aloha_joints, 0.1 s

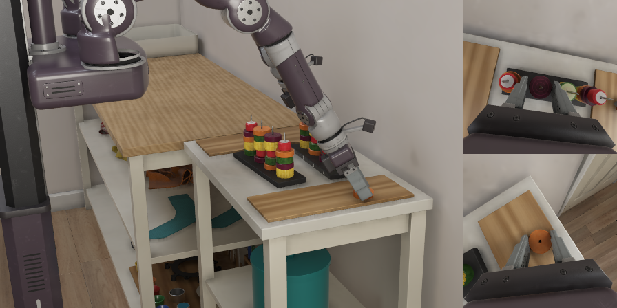R joints 5 63 49 41 -108 9 -57, 592 -264 25, 47 -18 -87, -36 -93 0, 43. L joints -20 68 10 75 -100 11 -61, 610 31 108, 51 1 -86, 2 -100 0, 48. Torso joints 903. Base. Camera -131 -1592 638, 28 90 -33, 95 -31 -4
[-0.351, 1.179, 0.179, 1.313, -1.747, 0.186, -1.070, 0.51, 0.081, 1.098, 0.861, 0.721, -1.893, 0.149, -0.997, 0.46, 0.903, 0.000, 0.000, 0.000]

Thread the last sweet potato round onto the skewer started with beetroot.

[-0.354, 1.140, 0.208, 1.328, -1.771, 0.188, -1.043, 0.51, 0.082, 1.067, 0.879, 0.734, -1.895, 0.149, -0.996, 0.43, 0.903, 0.000, 0.000, 0.000]
